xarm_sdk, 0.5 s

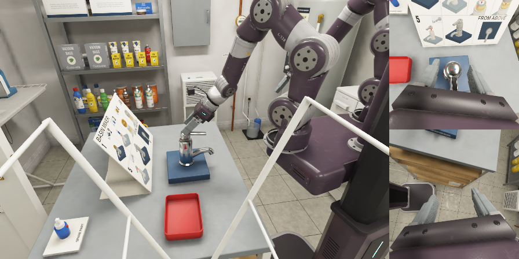R 356 -52 258, 15 54 -83, 96 12 25, 76. L 340 421 208, 27 60 -75, 90 -44 -3, 64. Base. Camera -393 651 643, 81 -29 -50, -35 -94 -3
right.set_servo_cartesian([356.0, -51.6, 258.4, 162.9, -30.0, 106.0])
right.set_gripper_position(687)
left.set_servo_cartesian([339.8, 421.2, 208.0, -178.1, -41.1, 62.7])
left.set_gripper_position(582)
base.move(0.0, 0.0, 0.0)

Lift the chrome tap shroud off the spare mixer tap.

right.set_servo_cartesian([356.2, -51.3, 258.7, 162.9, -30.0, 106.0])
right.set_gripper_position(682)
left.set_servo_cartesian([343.2, 428.8, 185.2, -179.4, -41.4, 63.7])
base.move(0.0, 0.1, 0.0)
